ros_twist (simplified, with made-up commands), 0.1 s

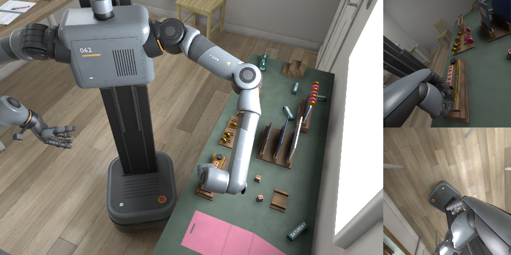R 249 -181 215, -9 91 -39, -20 -40 -89, 96, tips 17 -13 122, 29 106 123, 6 107 125, -18 107 121. L 420 307 56, 0 -1 -100, 100 0 0, 14, tips 18 -33 123, 25 -61 124, 6 -66 124, -13 -42 57. Base. Camera 975 137 1009, -66 12 -74, 15 99 2

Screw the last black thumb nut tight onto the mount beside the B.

right_twist: {linear: {x: 0.000, y: 0.000, z: 0.000}, angular: {x: 0.00, y: 0.00, z: 0.00}}
right_gripper: {position: 0.096}
right_thumb: {thumb_x: 0.000, thumb_y: 0.000, thumb_z: 0.000}
right_index: {index_x: 0.000, index_y: 0.000, index_z: 0.000}
right_middle: {middle_x: 0.000, middle_y: 0.000, middle_z: 0.000}
right_ring: {ring_x: 0.000, ring_y: 0.000, ring_z: 0.000}
left_twist: {linear: {x: 0.004, y: -0.001, z: -0.001}, angular: {x: 0.00, y: 0.00, z: -0.98}}
left_gripper: {position: 0.000}
left_thumb: {thumb_x: 0.000, thumb_y: 0.000, thumb_z: 0.000}
left_index: {index_x: 0.000, index_y: 0.000, index_z: 0.000}
left_middle: {middle_x: 0.000, middle_y: 0.000, middle_z: 0.000}
left_ring: {ring_x: 0.000, ring_y: 0.000, ring_z: 0.000}
cmd_vel: {linear: {x: 0.000, y: 0.000}, angular: {z: 0.00}}
